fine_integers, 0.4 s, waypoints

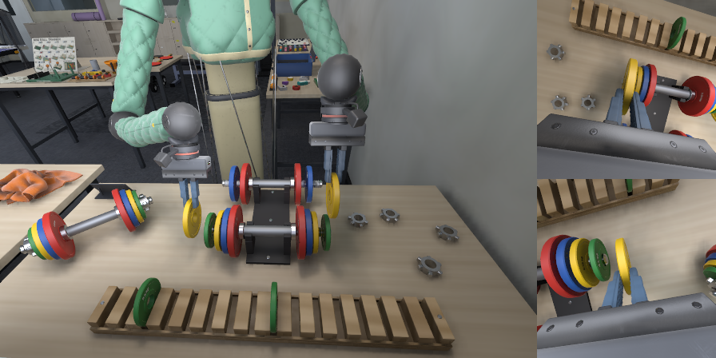R 687 -240 936, 33 -11 -94, -32 -95 0, 13. L 810 92 1031, 33 -11 -94, -32 -95 0, 13. Base. Camera 1212 -159 1365, -78 19 -59, 26 96 -3
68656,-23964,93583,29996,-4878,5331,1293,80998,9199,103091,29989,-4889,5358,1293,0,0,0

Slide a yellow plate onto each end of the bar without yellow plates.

55662,-19560,92015,29980,-4871,5344,0,69053,17073,99181,29985,-4872,5387,0,-6,1,1
